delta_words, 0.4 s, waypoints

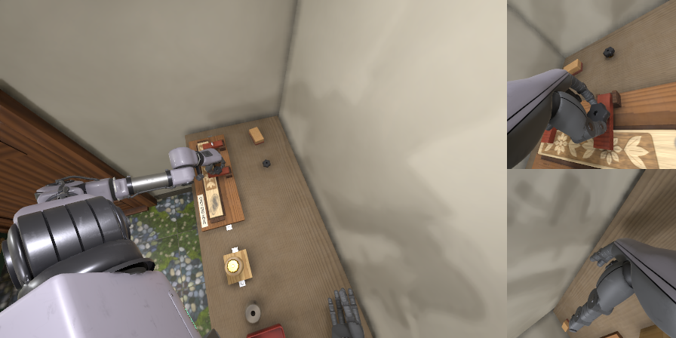R 260 650 -68, -5 8 100, 47 88 -5, 96, tips 15 -12 123, 26 105 124, 5 106 125, -16 106 122, -40 102 103. L -169 789 405, 0 100 1, -75 0 -66, 17, tips 20 -24 124, 22 -68 125, 5 -45 63, -12 -43 55, -28 -40 51. Base. Head 50 63. Camera 1651, 0 89 45, 100 0 0

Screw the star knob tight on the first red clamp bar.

R right 1t500500500i500500500 L right 1 up 1 near 2 cw 6 close 16t493465486i497533485m500500500r500500500l500501500 B500500500
